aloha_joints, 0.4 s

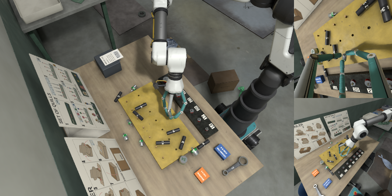R joints 78 65 -103 115 -108 42 20, 469 -152 66, 31 37 -88, -75 -47 -46, 19, tips 0 -11 197, 18 6 198, -17 6 199. Torso joints 431. Base. Camera 765 130 946, -25 -43 -87, -82 57 -4
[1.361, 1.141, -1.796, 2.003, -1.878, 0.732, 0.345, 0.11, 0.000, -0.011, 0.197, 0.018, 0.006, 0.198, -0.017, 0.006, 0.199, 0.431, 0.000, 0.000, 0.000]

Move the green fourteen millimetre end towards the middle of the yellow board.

[1.349, 1.145, -1.861, 1.917, -1.779, 0.627, 0.133, 0.02, 0.000, -0.011, 0.197, 0.008, 0.005, 0.196, -0.007, 0.004, 0.196, 0.430, 0.000, 0.000, 0.000]
